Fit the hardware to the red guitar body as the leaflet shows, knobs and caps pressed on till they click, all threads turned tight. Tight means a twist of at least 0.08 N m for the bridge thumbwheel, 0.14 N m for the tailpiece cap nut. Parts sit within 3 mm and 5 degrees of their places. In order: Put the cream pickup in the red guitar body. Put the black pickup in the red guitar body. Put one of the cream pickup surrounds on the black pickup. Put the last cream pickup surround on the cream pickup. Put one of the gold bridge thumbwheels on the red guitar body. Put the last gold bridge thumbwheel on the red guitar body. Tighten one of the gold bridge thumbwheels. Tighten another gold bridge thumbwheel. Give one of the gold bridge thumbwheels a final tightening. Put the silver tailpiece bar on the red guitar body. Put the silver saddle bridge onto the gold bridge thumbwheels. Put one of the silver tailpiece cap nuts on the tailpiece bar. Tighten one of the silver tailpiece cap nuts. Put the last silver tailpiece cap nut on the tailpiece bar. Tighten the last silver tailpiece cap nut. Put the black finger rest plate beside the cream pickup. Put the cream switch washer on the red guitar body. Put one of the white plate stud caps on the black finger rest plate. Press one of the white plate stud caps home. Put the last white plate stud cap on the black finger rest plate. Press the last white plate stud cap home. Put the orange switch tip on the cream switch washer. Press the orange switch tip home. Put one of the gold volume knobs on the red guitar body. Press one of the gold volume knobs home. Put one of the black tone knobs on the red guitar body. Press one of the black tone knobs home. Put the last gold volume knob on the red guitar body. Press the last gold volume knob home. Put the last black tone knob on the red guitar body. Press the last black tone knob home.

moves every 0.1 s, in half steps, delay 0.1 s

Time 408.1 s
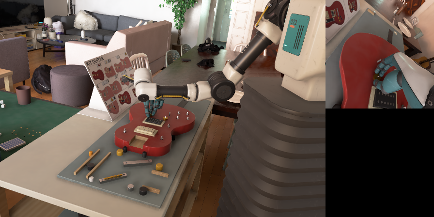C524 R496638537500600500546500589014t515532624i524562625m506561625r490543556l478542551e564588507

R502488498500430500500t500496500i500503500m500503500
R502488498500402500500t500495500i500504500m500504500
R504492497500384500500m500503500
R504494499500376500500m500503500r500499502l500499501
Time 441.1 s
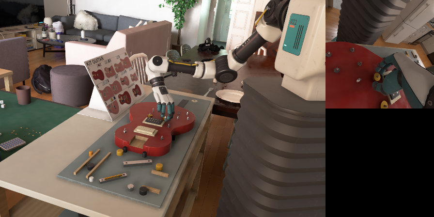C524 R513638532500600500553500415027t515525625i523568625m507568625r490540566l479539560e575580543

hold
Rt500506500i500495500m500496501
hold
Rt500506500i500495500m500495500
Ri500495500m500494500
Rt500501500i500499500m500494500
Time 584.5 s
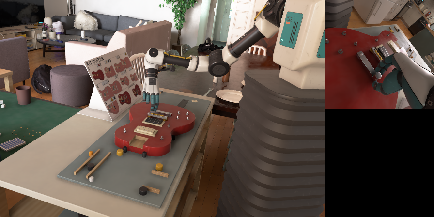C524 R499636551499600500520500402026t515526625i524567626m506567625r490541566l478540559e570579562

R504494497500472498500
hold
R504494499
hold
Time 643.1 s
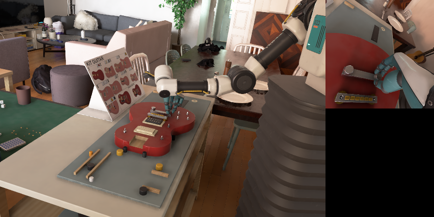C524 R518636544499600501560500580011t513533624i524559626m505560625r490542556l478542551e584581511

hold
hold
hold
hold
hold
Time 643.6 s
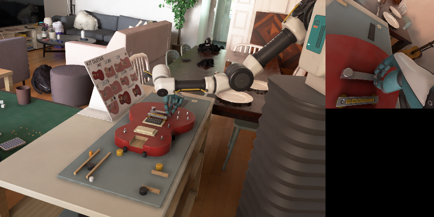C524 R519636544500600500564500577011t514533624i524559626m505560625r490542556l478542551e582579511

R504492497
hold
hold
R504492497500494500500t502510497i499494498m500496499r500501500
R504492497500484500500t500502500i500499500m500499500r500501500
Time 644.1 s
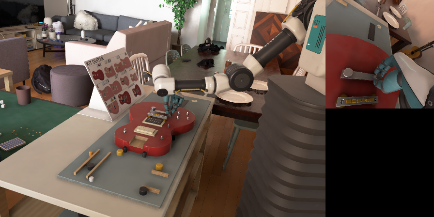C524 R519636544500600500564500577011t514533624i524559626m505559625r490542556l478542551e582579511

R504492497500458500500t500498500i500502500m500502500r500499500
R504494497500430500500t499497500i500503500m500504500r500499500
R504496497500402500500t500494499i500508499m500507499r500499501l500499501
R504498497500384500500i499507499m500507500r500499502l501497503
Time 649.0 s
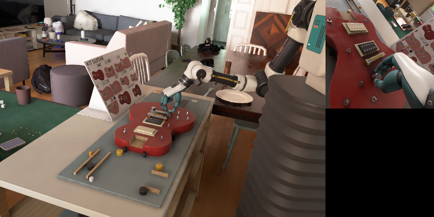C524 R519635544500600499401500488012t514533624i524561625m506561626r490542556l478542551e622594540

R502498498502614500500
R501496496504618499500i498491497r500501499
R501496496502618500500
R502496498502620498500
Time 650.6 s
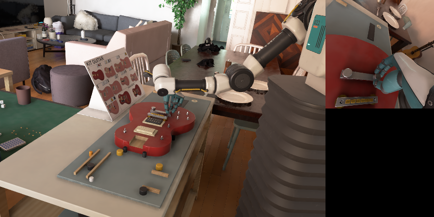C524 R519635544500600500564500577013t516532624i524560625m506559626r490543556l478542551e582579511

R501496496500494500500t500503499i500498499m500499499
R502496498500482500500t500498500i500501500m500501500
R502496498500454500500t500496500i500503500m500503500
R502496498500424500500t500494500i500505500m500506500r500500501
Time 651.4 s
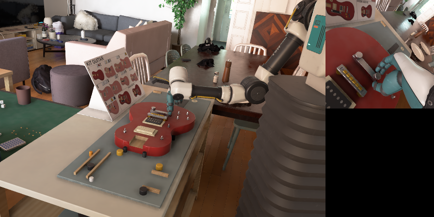C524 R519635544501600499491501600027t515526624i523568625m506568625r490541560l478540554e599590510

R502496502502372502500m500499500r500499505l500499504
R502496500500374502500l501499504
R502496500500378502500
R500496498498380502500r500500501
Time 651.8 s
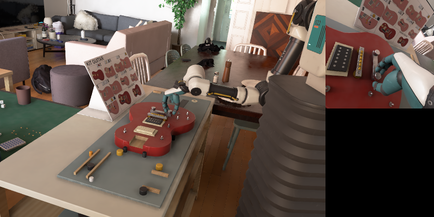C524 R520635544501600500419501558027t515526624i524567625m506567625r490540565l479539559e617597519

R500496498498384502500
R500496498498386502500
R500496500498390500500
R500496500498390500500
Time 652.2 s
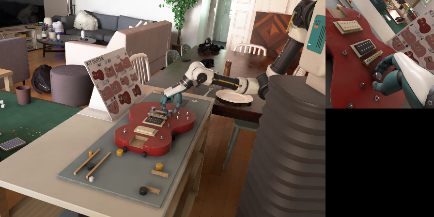C524 R520635544500600501401500483027t515526624i524567625m506567625r490540566l479539559e622594538

R498496500498388498500
R498494500498388498500
R498494498498390498500
R500494498498388500500
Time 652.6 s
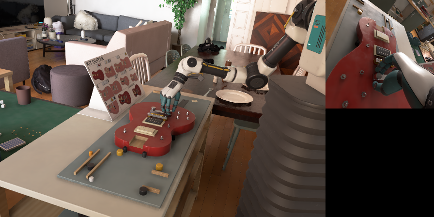C524 R519636545500600502440501420027t515526624i524567625m506567625r490540566l479539559e612587551

R500494498498386498500
R499492496498402498500
R499492494498426498500
R501492496498456498500
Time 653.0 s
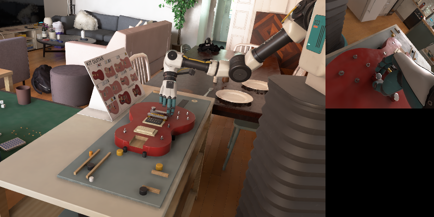C524 R519636544499600501505501400027t515526624i524567625m506567625r490540566l479539559e591579546

hold
hold
R504496499
hold
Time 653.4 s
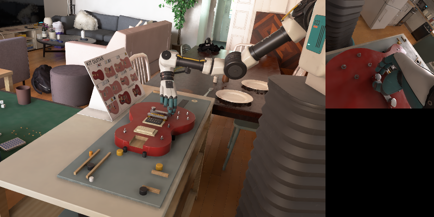C524 R519635544499600500518500402027t515526624i524567625m506567625r490540566l479539559e585575543

hold
hold
R502500498
R502500500
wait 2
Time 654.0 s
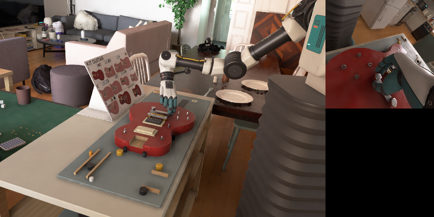C524 R519636544500600500518500402027t515526624i524567625m506567625r490540566l479539559e584575543

hold
R502496498t500505500i500495500m500495500
hold
Rt500505500i500495500m500495500
Rt500504500i500495500m500495500
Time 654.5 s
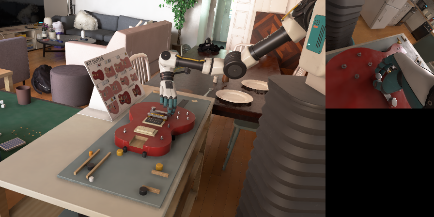C524 R519636545500600500518500402018t515530624i524563625m506563625r490540566l479539559e584575543

Rt500504500i500495500m500495500
Rt500502500i499498500m500499500
Rt501508497i499496498m500497498r500500499l500500499
Rt501515495i498494497m500495497r500500497l500500497
R502496500500508500500t502517494i498492497m500493496l501500497
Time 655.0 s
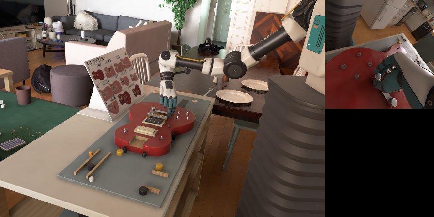C524 R519636544500600500518500402014t515531625i524560626m506561626r490540566l479539559e584575543

R502496498500526500500r500500497
R504496497502552500500t502516495i499491497m500493497r500500497l501501498
R504494499502584502500l500500498
R504494499500606502500r500500497l500500498
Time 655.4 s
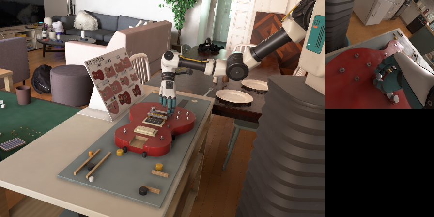C524 R519636545500600500501500400012t515533624i524560625m506560625r491540562l479539556e590578545

R504494497498614502500l500500498
R504496497498614500500m499492497r499500497l500501498
R503496495500610502500
R501496496500608502500
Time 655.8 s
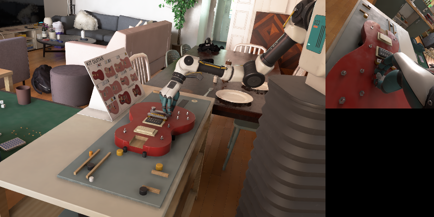C524 R519636545500600500433500425012t514533624i525560625m506560625r490540559l479540553e611586551

R501496496500608502500r500501499l500501499
R501494496500610502500
R501494496502612500500
R499496496502612500500t504515495r500501499l500501499
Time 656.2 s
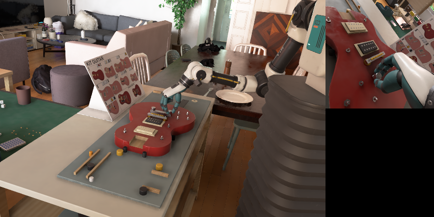C524 R519636544500600499401500489011t514534624i525560625m505560625r490541557l478541552e622594540

R499496496502616500500
R500496498502618500500
R500496498502620498500r500502499
R500496498502620498500
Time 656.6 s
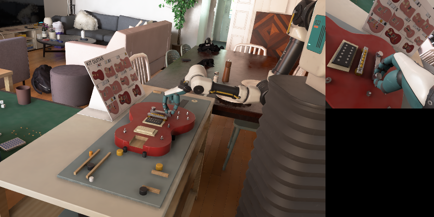C524 R519636544499600499422500562011t514533624i525560625m505560625r490541556l478542551e618597521

R499496496504620497500
R500496498504620497500
R500496498502620498500
R500494498500620498500
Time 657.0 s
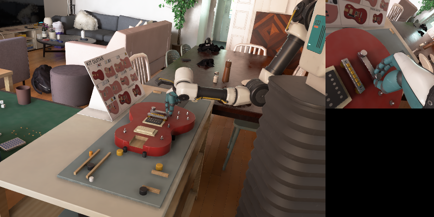C524 R519636544499600500491500600011t514533624i525559625m505560625r490543556l478542551e602592511

R502494498500602498500
R502492498500578498500
R502492498500546498500
R502492498500520498500m500490496
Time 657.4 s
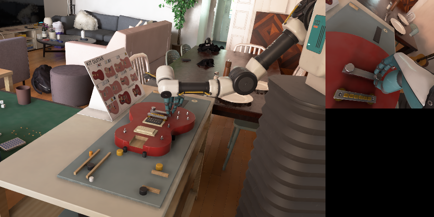C524 R519636544499600500556500583012t514533624i525559625m506561626r490543556l478542551e584581511

hold
hold
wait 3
R502490498
Rt505516495m499489494
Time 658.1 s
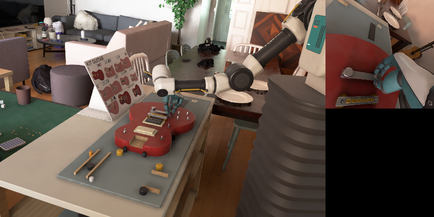C524 R519636544500600500563500577012t514533624i525559625m506562626r490543556l478542551e581579511

hold
hold
R504490497500496500500t503511497i498495499m500492497
R504490497500486500500t501503500i500499500m500498500
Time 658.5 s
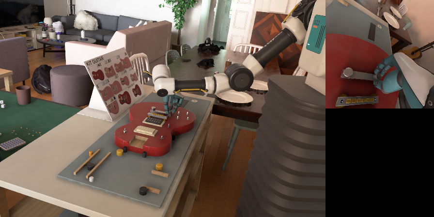C524 R519636544500600500563500578013t515533624i525559625m505561625r490543556l478542551e582579511

R502492498500458502500t499499500i500501500m500504501
R502494498500428502500t499497499i500503499m500505500
R504498497500400500500t499494499i500505499m500507499r500499501l500500501
R504500497500384500500i499506500r500498504l500498504
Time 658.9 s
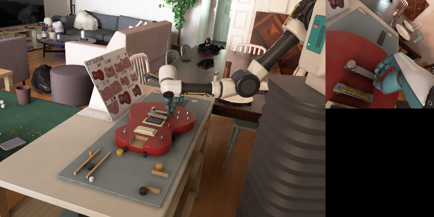C524 R518635544499600500533500594018t515530624i525563625m506565626r490543556l478542551e588584510

R504500499502376500500t500497501m501502500l500499503
R504498499502374500500i499501500r500499506l500499504
R504498499500372500500r500499505l500500503
R504498499500372502500t501500500r500500504l500500503
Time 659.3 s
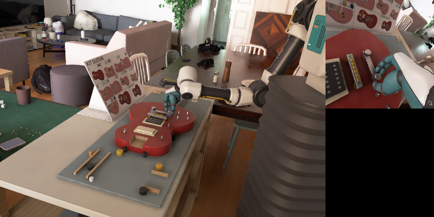C524 R519635544501600500452500588027t514526625i524567625m506568626r490541562l478540555e608594512

R504498499500376502500r500500502
R502498500500380502500r500500502l501499503
R500498498498384500500
R500498498498386500500l501500501
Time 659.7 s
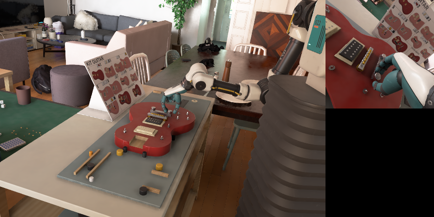C524 R519635544500600501403500524026t515526625i524567625m507568626r490540565l478540559e621597527

R500498498498388500500l501500501
R502498500498388498500
R502498500498388498500
R500496500498390498500
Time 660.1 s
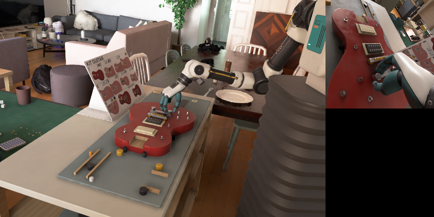C524 R519635544500600502414501450026t515526625i524567625m507568626r490540566l479540560e619591546

R500496500496390499500
R500496498498386498500
R500496498498386498500
R499494496497400496500
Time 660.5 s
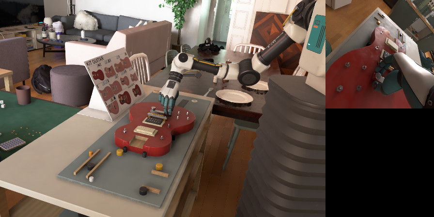C524 R519636545499600502472501404026t515526625i524567625m507568626r490540566l479540560e603583550

R501494496497424496500
R503494495497454496500
R506494497500480498500
hold
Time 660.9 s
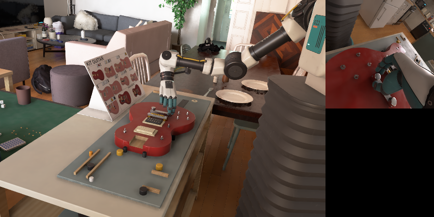C524 R518635544499600500518500402026t515526625i524567625m507568626r490540566l479540560e585575543

hold
hold
hold
hold
R502500498
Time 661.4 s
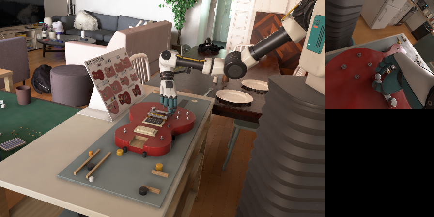C524 R519635544500600500518500402026t515526625i524567625m507568626r490540566l479540560e585575543

hold
hold
hold
Rt500505500i500496501m500494500
hold
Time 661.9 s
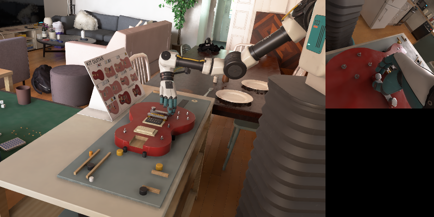C524 R519636544500600500518500402026t515526625i524567625m507568626r490540566l479540560e584575542

Rt500505500i500495500m500494500
Rt500505500i500493500m500494500
Rt500500499i500493500m500499500
Rt500503499i500498499m500497499
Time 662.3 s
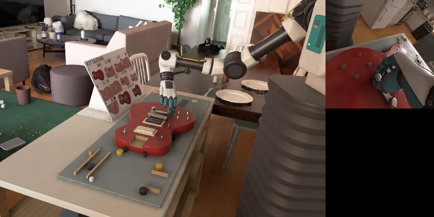C524 R519636544500600500518500402015t515531625i524561626m507561626r490540566l479540560e584575542

Rt501514496i499494497m499493497r500500499l500500498
R502498500t502523493i498491496m499489495r500500497
R502496500500506500500t502521493l500500497
R502494498500524500500t502520493i498490496r500500497
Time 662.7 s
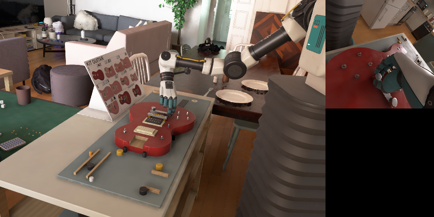C524 R519636545500600500518500402012t515533624i524560625m506559625r490540564l479540558e584575542

R502496498500548500500r500500497l501500498
R502496498500580502500t503522492i498489496m500489495l501500498
R502494498500604502500t504525490i497488496m500487494r500500497l500500498
R500494498500614502500t506527489i496487495m499485493l500500498
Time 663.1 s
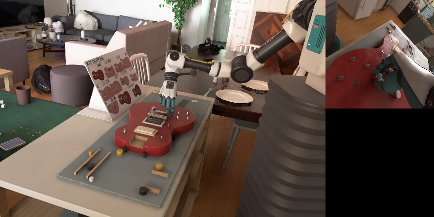C524 R519636545501600500479500402011t512534624i525558625m506561626r491540561l479540555e594580547

R498494498500614502500t508526489i496489496m499483492r499501497l500500498
R494494499503614504500t510526489i496491496m499482492l500501498
R496496499502614502500t510526489i498493497m499480491l500501498
R494496503502614502500
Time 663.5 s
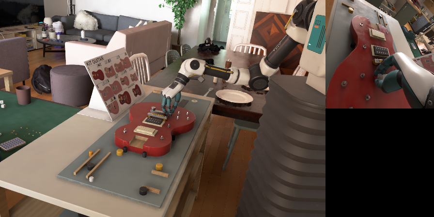C524 R520636543501600499417500444010t515534624i523554624m507564627r490541558l479540553e615588550

R495496509504614501500t500523490i499494497m498481491r500501499l500501499
R498496514506616499500t498516493l500501499
R502498518506618497500t499515493i498490496m498482491r500501499
R507498519508620497500i498489496r500501499
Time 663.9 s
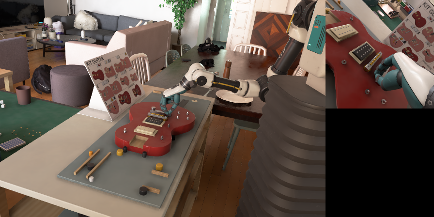C524 R518636541499600496401500516000t518547620i523555624m508562627r490542557l478542551e622595535

R511498521507624495500t501514493m496482491r500501499
R515498522509618495500i498488496m495483492
R516502514505604493500
R519504505503592494500m499482491
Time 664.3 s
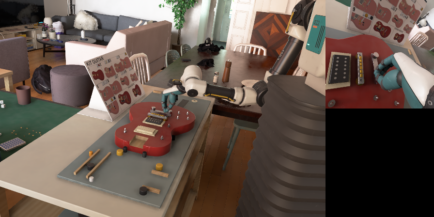C524 R517635544497600498443500582000t521549620i525556625m506560627r490543556l478542551e614596517

R518504499503588494500t497514493
R518504498501586494500i496487495
R518504496501584494500m498482492
R517506494499586494500
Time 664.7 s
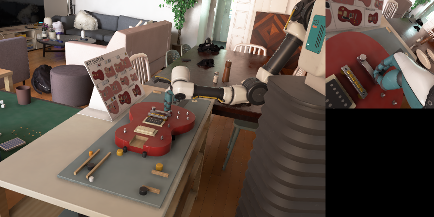C524 R517635545497600500497500600000t522548620i525556625m507560626r490543556l478542551e602592511

R517504490499586494500
R517504490497580494500t497515493i496486494
R516504486497568494500
R516504484497550494500m497481491
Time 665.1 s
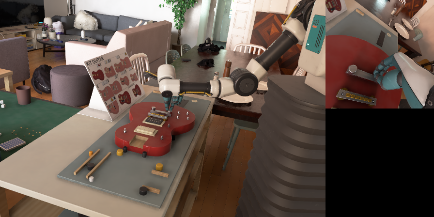C524 R517635546497600501550500587000t521549620i526555625m508560627r490543556l478542551e587583511

hold
R513504480495508495500
Rt498515492
hold
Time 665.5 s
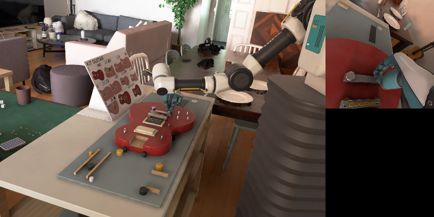C524 R517635546498600502564500577000t521549620i526555625m511559627r490543556l478542551e582579512

hold
Rt496508496i496491496m495486493r500500502l500499501
Rt495492502i498501499m496497497r500499503l501498503
R511504480497496494500t494479504i498510500m497506498r500498508l501498507
R511504480497494496500t493476504i499510500m499507498r500499505l501499504
R510504484497490496500t490473505m499507499l500500502
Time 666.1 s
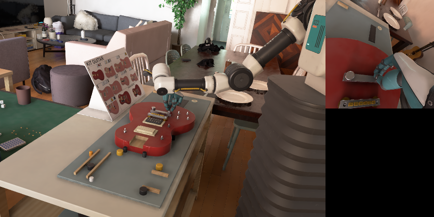C524 R518635546498600501563500577000t523547620i525560625m508562626r490541560l479540555e582579512

R507504493499482496500t490481502i499503500m498504499r500500502l500500502
R500498500500464498500t497496500m498501500
R502498500500444500500t501504500m499499501r500500502
R504498499500428500500r500500502l500500501
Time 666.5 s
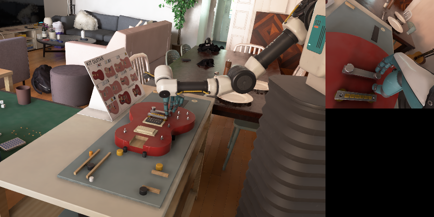C524 R518636544500600500553500585033t512520624i524567625m506569625r490541564l479539558e585581510

R506496497500420500500
R504496497500432500500r500499501
R502496498500452500500
R500496498502476500500
